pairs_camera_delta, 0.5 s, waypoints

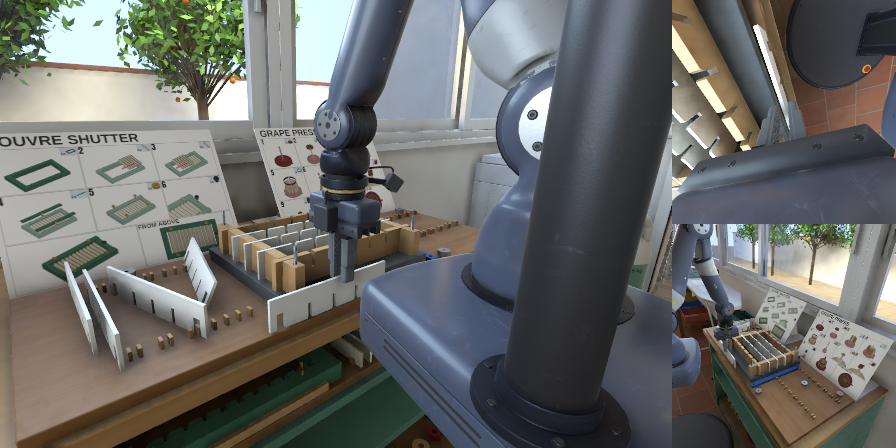R 9 75 589, -2 96 29, 65 23 -72, 15. Base. Camera 317, 2 -96 -29

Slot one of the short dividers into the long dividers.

position x=+0 y=+15 z=+4 | base forward=+0 left=+0 turn_left=+0.0
